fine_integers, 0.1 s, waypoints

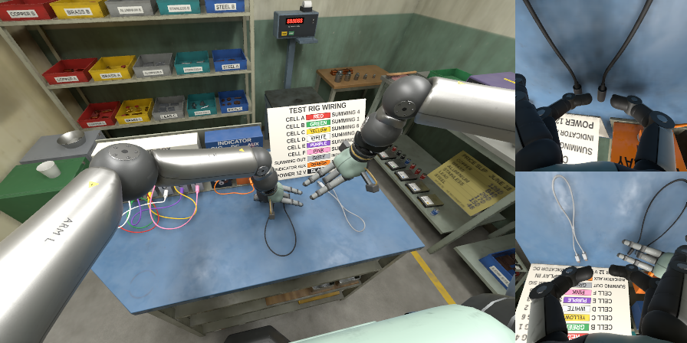R 491 -336 1037, 20 4 -98, -18 98 0, 21, tips 0 -20 129, 23 102 129, 0 18 131, -23 101 131. L 575 -164 869, 28 -23 -93, 26 95 -16, 24, tips 0 22 129, 23 -102 129, 0 -20 131, -23 -103 129. Base. Camera 134 -18 1517, 68 -13 -73, -19 -98 0
49102,-33596,103705,-2720,29206,297,2057,0,-2018,12904,2303,10234,12948,0,1809,13104,-2303,10075,13090,57545,-16368,86922,3271,27916,-2917,2422,0,2198,12887,2303,-10228,12887,0,-1995,13066,-2303,-10297,12866,0,0,0

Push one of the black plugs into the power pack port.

49095,-33558,103720,-2732,29247,377,2071,0,-2069,12960,2303,10286,12925,0,1820,13096,-2303,10272,12900,57770,-16506,85309,3109,27842,-2999,2435,0,2127,12924,2303,-10234,12879,0,-2006,13058,-2303,-10183,12934,2,8,3
